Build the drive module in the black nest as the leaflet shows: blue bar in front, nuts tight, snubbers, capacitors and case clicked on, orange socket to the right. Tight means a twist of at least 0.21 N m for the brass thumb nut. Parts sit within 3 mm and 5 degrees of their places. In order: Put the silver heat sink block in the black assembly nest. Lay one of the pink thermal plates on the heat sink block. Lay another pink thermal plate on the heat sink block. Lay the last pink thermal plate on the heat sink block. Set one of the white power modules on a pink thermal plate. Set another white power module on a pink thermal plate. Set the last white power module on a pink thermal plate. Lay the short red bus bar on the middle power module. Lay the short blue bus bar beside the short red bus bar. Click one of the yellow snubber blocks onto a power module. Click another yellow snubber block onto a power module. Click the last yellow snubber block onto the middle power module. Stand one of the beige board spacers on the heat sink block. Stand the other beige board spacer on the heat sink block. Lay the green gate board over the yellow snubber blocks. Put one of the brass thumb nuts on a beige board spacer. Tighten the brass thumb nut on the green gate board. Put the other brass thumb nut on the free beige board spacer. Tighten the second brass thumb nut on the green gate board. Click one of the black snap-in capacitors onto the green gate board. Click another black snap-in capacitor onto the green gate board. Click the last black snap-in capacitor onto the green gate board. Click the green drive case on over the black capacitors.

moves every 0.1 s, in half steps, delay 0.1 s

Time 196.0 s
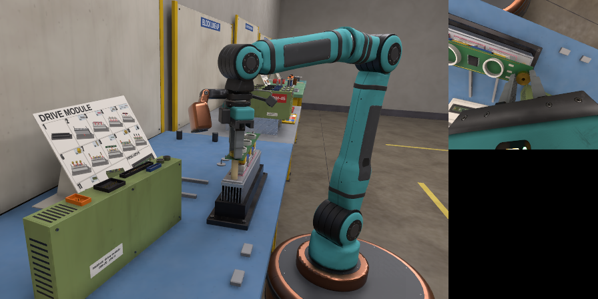C516 R506560450501600500509500400027

R500498500500650502500
R500498500502650502500
R500498500502648502500
R500498502502648502500
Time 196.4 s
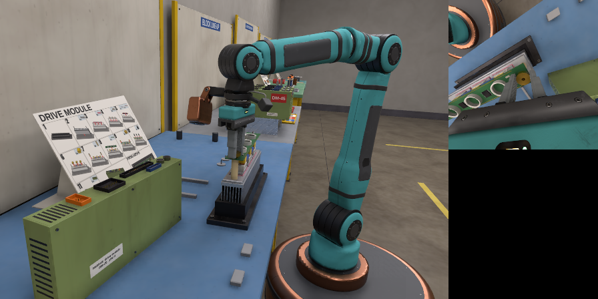C516 R506560449500600500432500427027

R500498502500644502500
R500498502500618500500
R500498502500588500500
R500498502500564500500
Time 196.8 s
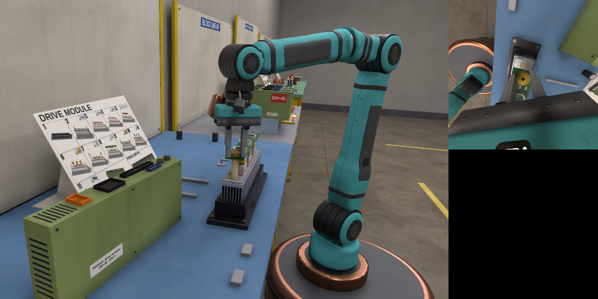C516 R506560449500600500400500493027

R500498502500552502500
R502498502500550502500
R502498502500552502500
R502498502500576500500
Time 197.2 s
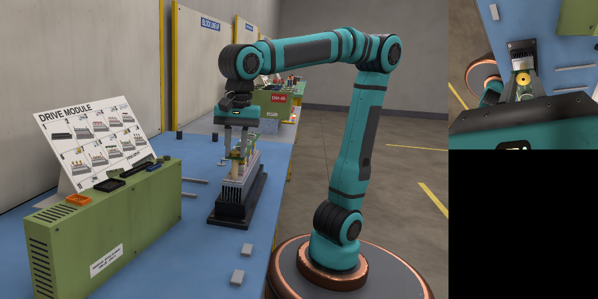C516 R505561449500600500403500524027

R502500502500600500500
R502500502500590500500
R502500502500558500500
hold
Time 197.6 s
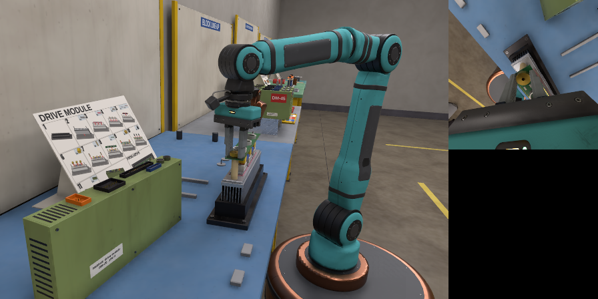C516 R505561449500600500425500566027

hold
hold
hold
R502498502500452500515
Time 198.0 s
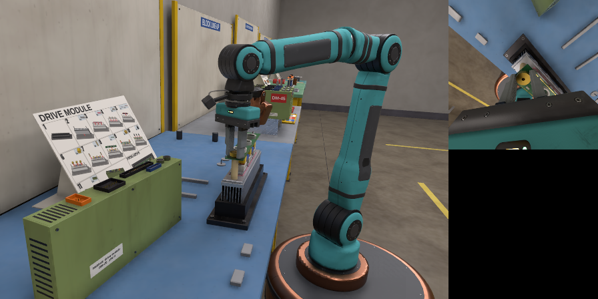C516 R505561449500600500429500571027

R502498502500406500510
R502498502500366500500
R502498500500354500500
R502498500500350502500
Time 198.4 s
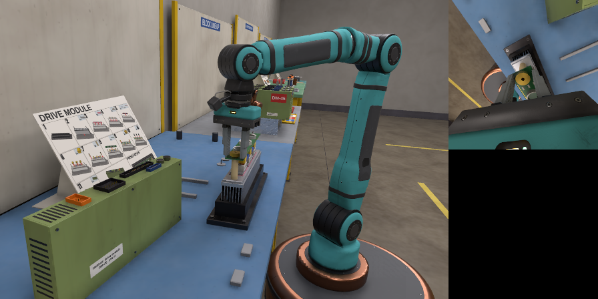C516 R505561450500600500404500529037

R502498500500350502500
R504498500500350502500
R504498502502352500500
R502498502502352500500
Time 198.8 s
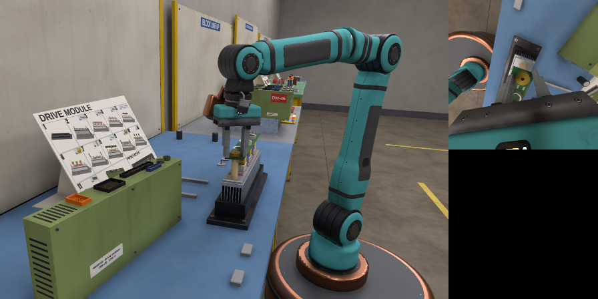C516 R505561449500600500414500448037

R502498502500352500500
R502498500500350500500
R502498500500350500500
R502498500500350500500
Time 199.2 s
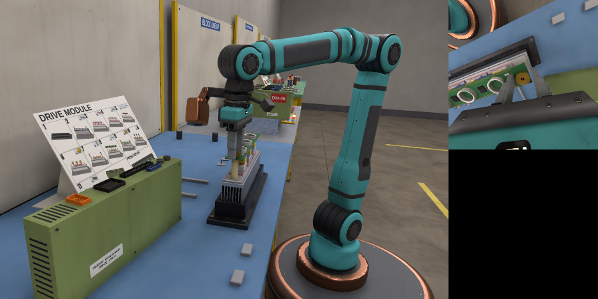C516 R505561449500600501481501402037

R502498502500352500500
R502496502500352500500
R502496502500352500500
R502496502500350500500
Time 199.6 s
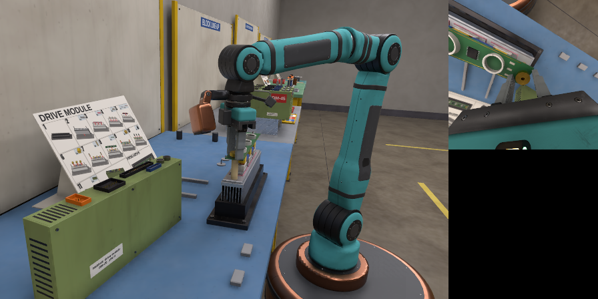C516 R505561449500600501560501420037

R502498502500350500500
R502498502500350498500
R502498500500352498500
R502498500500352498500
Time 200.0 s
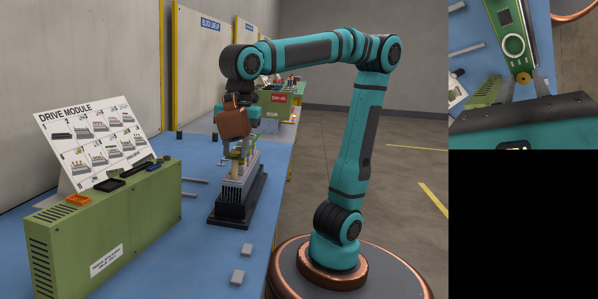C516 R505561450499600501600501491037

R502498500500352500500
R502498502500350500500
R502498502500350500500
R502498500502350500500
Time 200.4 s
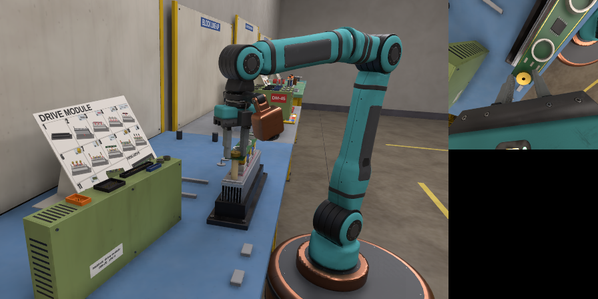C516 R505561449499600500574501567037

R502498500502352500500
R502498500502352500500
R502498500502358500500
R502498500502396500500
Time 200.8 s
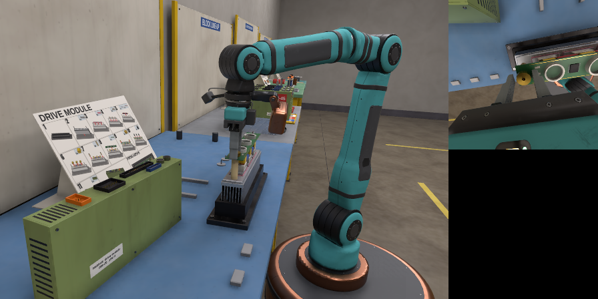C516 R505561449499600500500500600037

hold
hold
R502498502500496500500
hold
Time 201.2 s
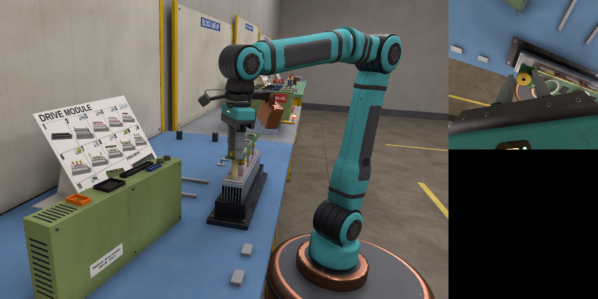C516 R505561449499600500466499594037

hold
hold
R502496500500544500484
R502498500500588500500
R502498500500626500500
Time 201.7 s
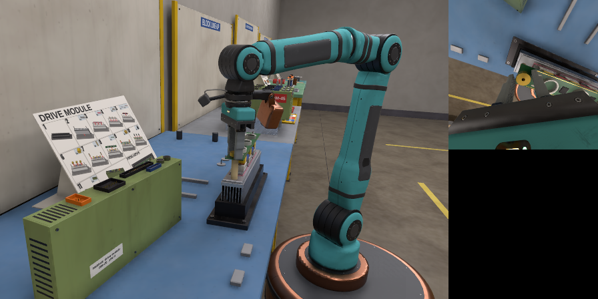C516 R505561449499600500475500597027

R502498500498640500500
R502498500498642500494
R502498500498644500500
R502498500498642500500
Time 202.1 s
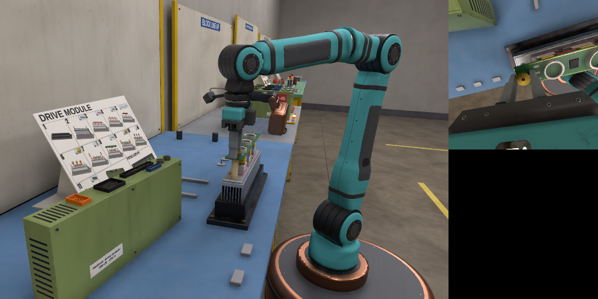C516 R505561450500600501548500587027

R502498500498642502500
R502498498498642502500
R502498498498642502500
R502498498498642502500
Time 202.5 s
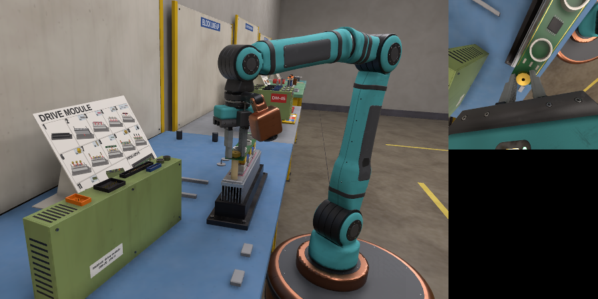C516 R505561450500600501596500527027

R502498498498642502500
R500498498500642502500
R500498498500642502500
R500498498500642502500
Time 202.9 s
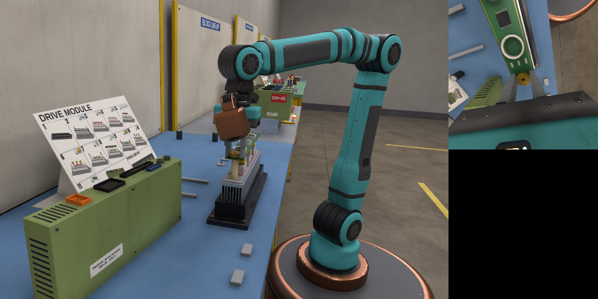C516 R506561450501600500587500450027

R500498498500644504500
R500498498500644504500
R500498500500638504500
R500498500500618502500
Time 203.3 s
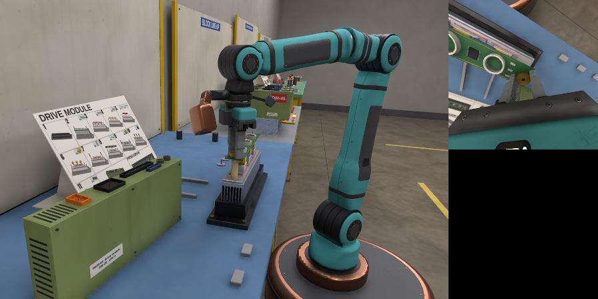C516 R506561450500600500524500403027

R500498500500594502500
R500498500500574502500
R500498500500566502500
R500498500500564500500
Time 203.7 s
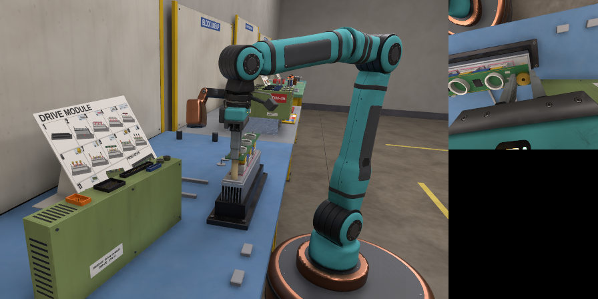C516 R506561449500600500471500404027

R500498500500564500500
R500498500500564500500
R500498500500562502500
R500498502500550502500
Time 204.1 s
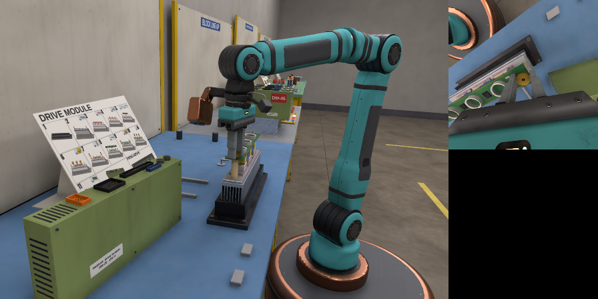C516 R506561449500600500439500420027

R500498502500538502500
R500498502500528500500
R502498500500498500500
hold
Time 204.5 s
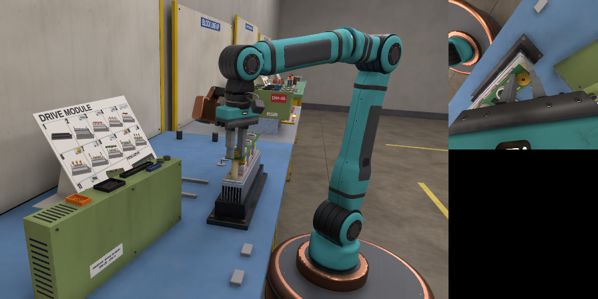C516 R506561449500600500424500435027

hold
hold
hold
R502498502500520500500
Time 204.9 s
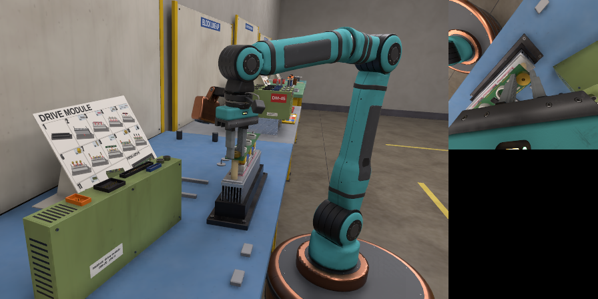C516 R506561449500600500427500431027

R502498502500540500500
R502498502500542500500
hold
R502498500500512500500
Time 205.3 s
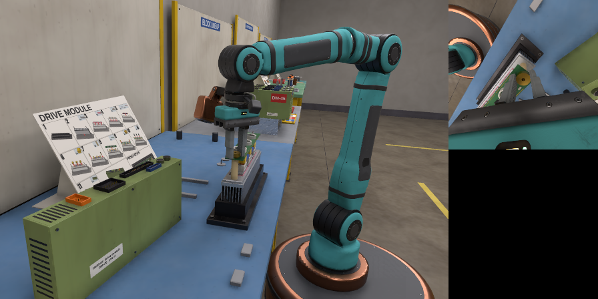C516 R506561449500600500417500444027

hold
hold
hold
R502498500500516500500
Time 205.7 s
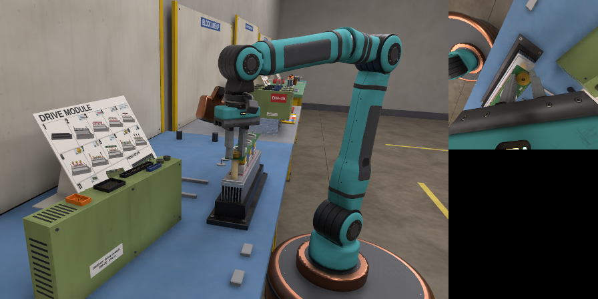C516 R506561449500600500416500446027

R502498500500526500500
R502498502500528500500
hold
hold
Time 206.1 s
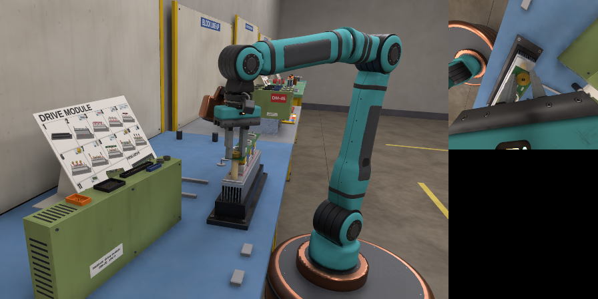C516 R506561449500600500410500457027

hold
hold
R502498500500514502500
R502498500500526502500
R502498500500526500500
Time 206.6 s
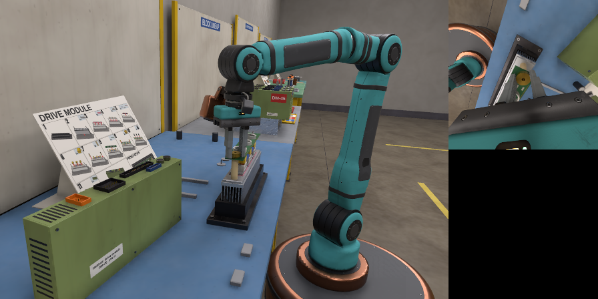C516 R506561449500600500408500460027

hold
R502498502500506500500
hold
hold
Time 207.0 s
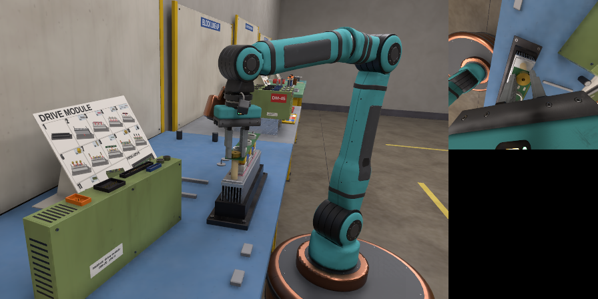C516 R506561449500600500405500469027

hold
R502498502500514500500
R502498502500526500500
R504498500500526500500
R504498500
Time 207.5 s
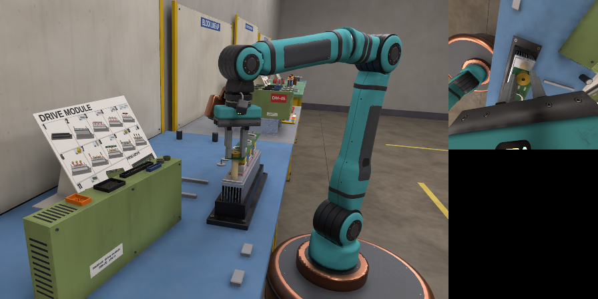C516 R505561449500600500403500476027

hold
hold
hold
R502498500500502500515
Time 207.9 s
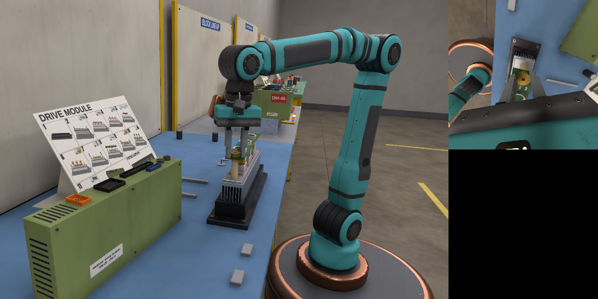C516 R506561449500600500402500480027

R502498500500502500511
hold
R502498502
R502488502
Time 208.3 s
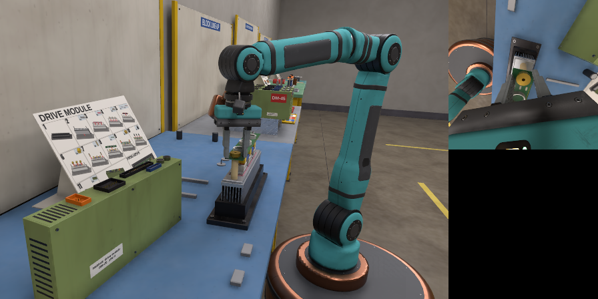C516 R506561449500600500402500480038

R504474502
R503448510
R507420524500498500500
R509406553500494500510
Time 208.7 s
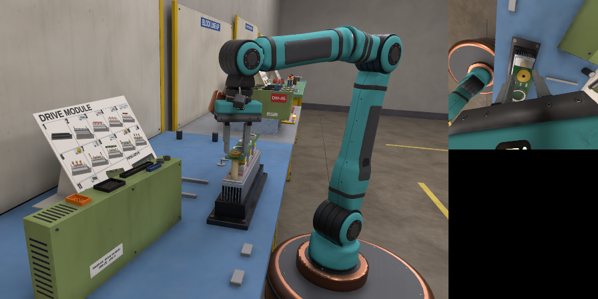C516 R506555450500600500402500480038

R515410585500490500500
R519434615500486500500
R522462636500482500500
R524488644500478500500
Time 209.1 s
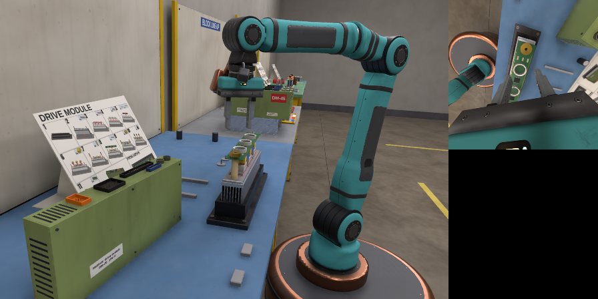C516 R508543466500600500403500474048

R526508646500472500500
R526520646502468502500
R526528646502464502500
R524530646502462502500
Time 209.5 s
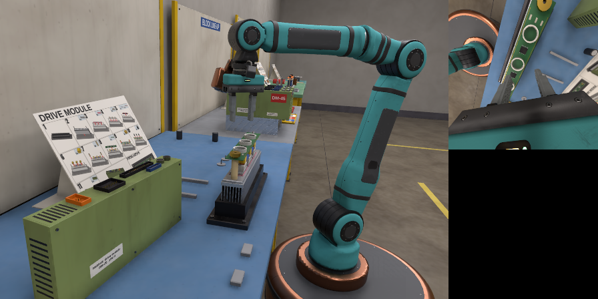C516 R511545489500600499409500458048

R524532648502460500500
R524532646502460500500
R524530646502458500500
R524532646504458502500
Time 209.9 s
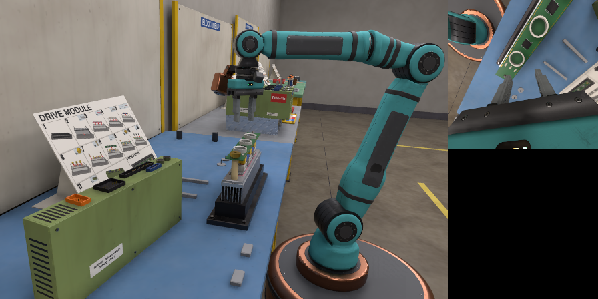C516 R515550512500600498421499439048

R524534646504458502500
R524540646504458500500
R524546644502458500500
R522554640502458500500
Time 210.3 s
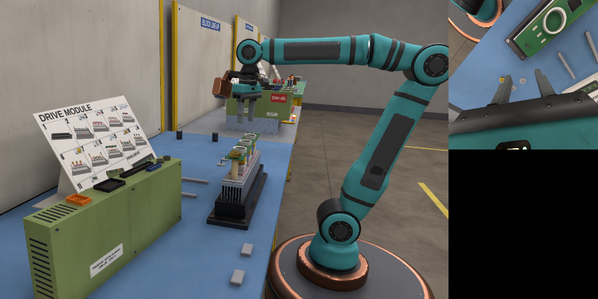C516 R518556535500600499437499422048

R522564636502460500500
R521576627504462500500
R519588619504466500500
R518602603504470500500
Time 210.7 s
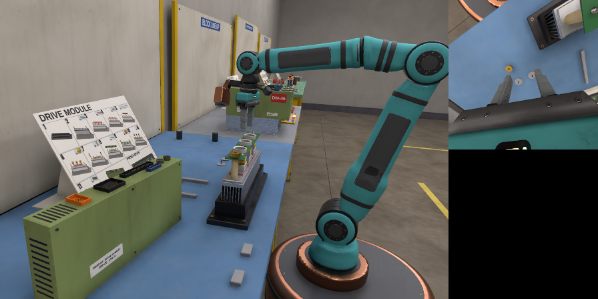C516 R521566554500600499453499412048

R517612587502474500500
R512614565502478500500
R510606543502482500500
R505586524502486500500
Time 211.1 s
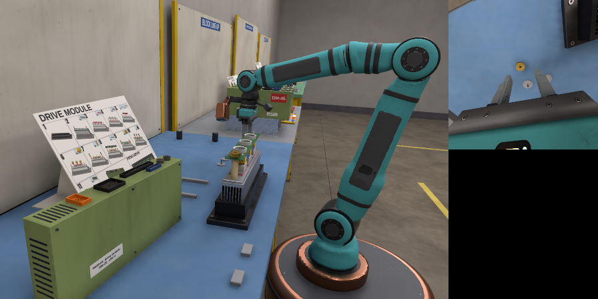C516 R523585568500600499467499406048

R503564512502490500500
R502540504
hold
hold
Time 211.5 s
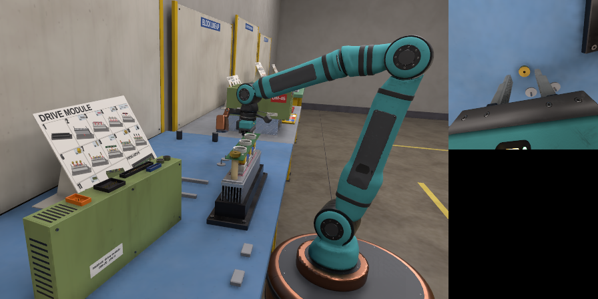C516 R523594570500600499471500404048

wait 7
R502498498
hold
hold
R496508500500498500500
R492520500500496500500
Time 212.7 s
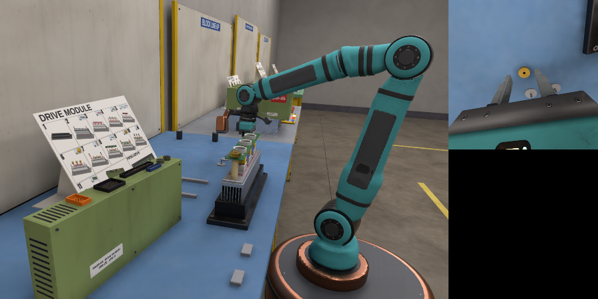C516 R523594569500600500471500404048

R490536499
R492546500502496500500
R496542500
R500534500
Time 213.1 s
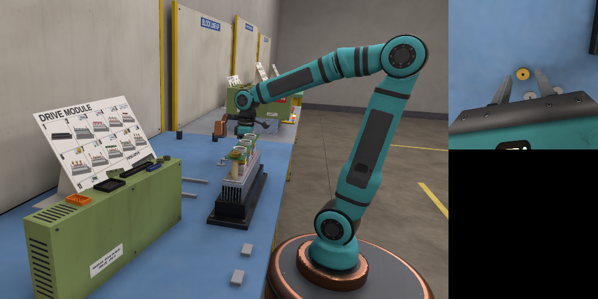C516 R522601570500600500473500404048

hold
R502508500
hold
hold
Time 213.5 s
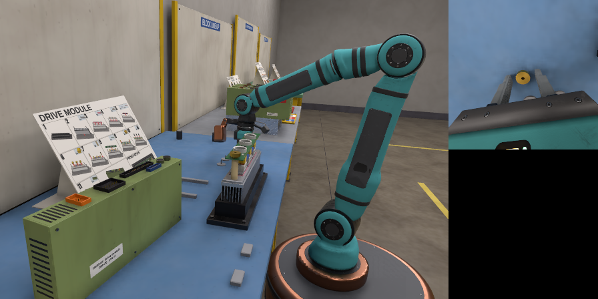C516 R521603570500600500473500404048

R502498498500500500460
R502498498500500500460
R502498498500500500463
hold
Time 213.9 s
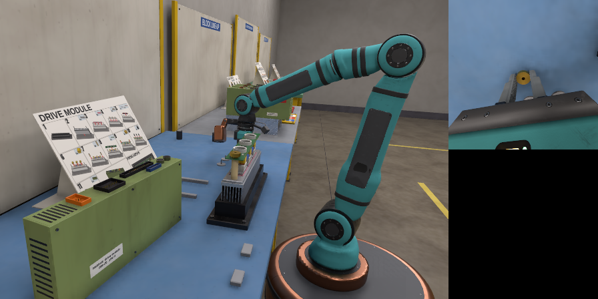C516 R522603570500600500473500404027

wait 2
R500484500
R500466498
R501436490500494500500
R503414478500484500500
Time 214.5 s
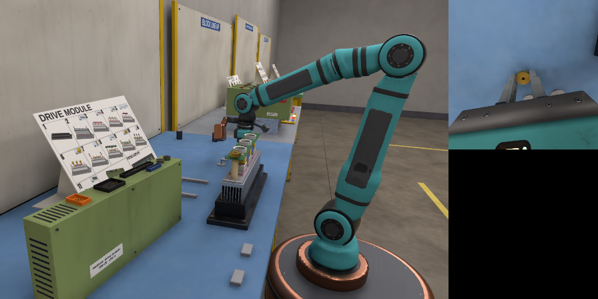C516 R521599569500600500474500403027

R504402460500472500500
R505402442500460500500
R504408430498454500500
R505412422498452500500
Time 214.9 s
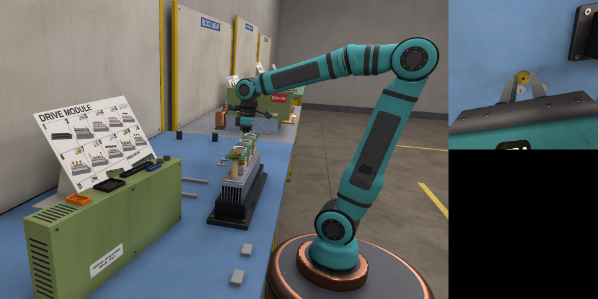C516 R522586563500600501489501401027

R505416418498452500500
R505416416498450500500
R505416416498450500500
R505416416498450500500
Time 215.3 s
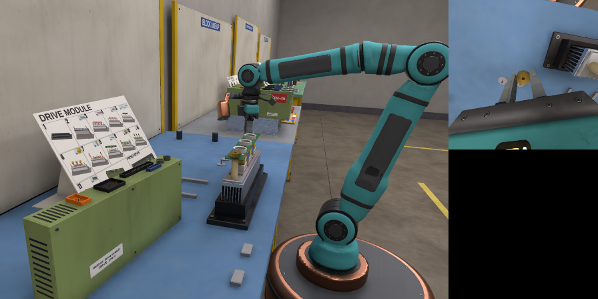C516 R522571549500600501520501402027

R505418416498450500500
R507418416498450500500
R507418416498450500500
R505422412498450500500
